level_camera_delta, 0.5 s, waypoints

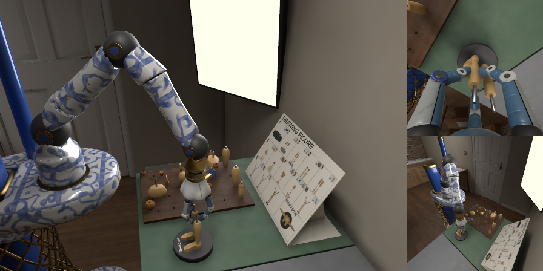R -39 721 765, -3 100 -3, 42 -2 -91, 19, tips 0 -17 146, 14 8 146, -18 10 146. Base. Camera 828, -1 49 87, 100 2 0

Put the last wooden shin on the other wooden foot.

R500503500500500500485t500509496i488493493m513493493 B500500500
